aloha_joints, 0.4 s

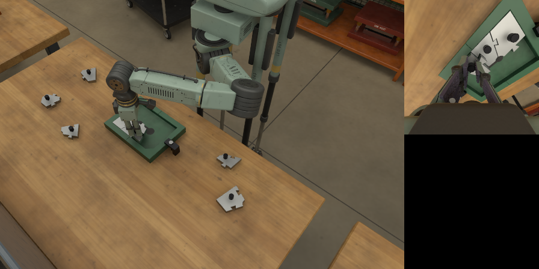R joints -54 109 74 120 -114 -94 -15, 611 -69 73, 0 1 -100, -81 -59 -1, 14. Torso joints 618. Base. Camera 1048 508 963, -49 -34 -80, -56 83 0
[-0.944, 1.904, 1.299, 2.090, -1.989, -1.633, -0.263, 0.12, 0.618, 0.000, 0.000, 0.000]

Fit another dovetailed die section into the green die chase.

[-0.944, 1.904, 1.303, 2.090, -1.989, -1.631, -0.262, 0.00, 0.618, 0.000, 0.000, 0.000]
